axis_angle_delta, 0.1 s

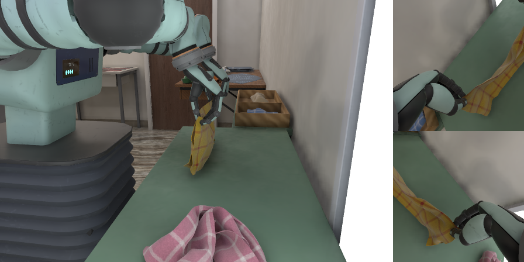R 399 -47 134, -25 -1 -97, 97 5 -25, 0, tips 14 37 102, 18 47 104, 4 46 104. L 401 179 134, -24 2 -97, -97 7 24, 0, tips 14 -36 102, 17 -47 104, 3 -46 104. Base. Camera 489 -668 297, -15 95 -29, 99 15 -1

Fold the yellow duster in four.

right position: 1.4 -0.1 -0.5; rotation: -0.19 0.98 0.00 0.6; thumb: 0.0 0.9 -0.4; index: -0.1 -0.8 -0.3; middle: 0.0 -0.1 0.0
left position: 1.5 0.0 -0.5; rotation: -0.19 0.98 0.00 0.6; thumb: 0.0 -0.8 -0.3; index: 0.0 0.6 -0.2; middle: 0.0 0.2 -0.1
base: 0.0 0.0 0.0
